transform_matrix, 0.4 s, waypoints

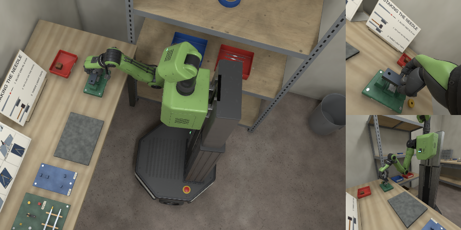R 468 -212 108, 0 -5 -100, 99 -17 1, 24, tips 15 26 124, 24 65 125, 6 65 125, -11 43 56. Base. Camera 130 606 1774, -3 -36 -93, -99 -9 7
matrix: 0.172 0.985 0.001 0.468 0.984 -0.172 -0.053 -0.212 -0.052 0.010 -0.999 0.108; gripper: 0.024; thumb: 0.015 0.026 0.124; index: 0.024 0.065 0.125; middle: 0.006 0.065 0.125; ring: -0.011 0.043 0.056
base: 0.000 0.000 0.000

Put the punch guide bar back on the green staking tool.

matrix: 0.172 0.985 0.002 0.468 0.984 -0.172 -0.049 -0.212 -0.048 0.010 -0.999 0.101; gripper: 0.009; thumb: 0.019 0.061 0.110; index: 0.021 0.046 0.119; middle: 0.005 0.049 0.118; ring: -0.010 0.042 0.056
